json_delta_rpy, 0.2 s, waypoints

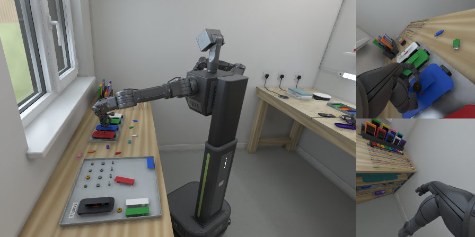R 481 -266 1083, 0 -1 -100, 100 0 0, 81, tips 13 -11 103, 20 90 104, 5 89 105, -8 34 55, -18 33 50. L 511 479 842, -1 0 -100, -84 55 1, 7, tips 3 -26 90, 26 -52 92, 6 -37 60, -8 -35 54, -18 -33 49. Base. Camera -749 980 1525, 67 -62 -42, -65 -76 8

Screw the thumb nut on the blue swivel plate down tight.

{"right": {"position": {"x": -0.2, "y": -0.3, "z": 0.1}, "rotation": {"roll": 0.0, "pitch": -0.1, "yaw": 0.0}, "grip": 0.99, "thumb": {"thumb_x": 0.0, "thumb_y": 0.0, "thumb_z": 0.2}, "middle": {"middle_x": 0.0, "middle_y": 0.2, "middle_z": 0.0}, "ring": {"ring_x": 0.0, "ring_y": 0.3, "ring_z": -0.6}, "little": {"little_x": 0.1, "little_y": 0.1, "little_z": -0.6}}, "left": {"position": {"x": 0.0, "y": -0.1, "z": 0.2}, "grip": 0.15, "thumb": {"thumb_x": 9.3, "thumb_y": 3.5, "thumb_z": 0.0}, "index": {"index_x": -9.3, "index_y": -4.6, "index_z": 0.0}, "middle": {"middle_x": 0.0, "middle_y": 0.0, "middle_z": 0.1}, "little": {"little_x": 0.2, "little_y": 0.0, "little_z": 0.1}}, "base": {"forward": -0.3, "left": -0.1, "turn_left": 0.0}}
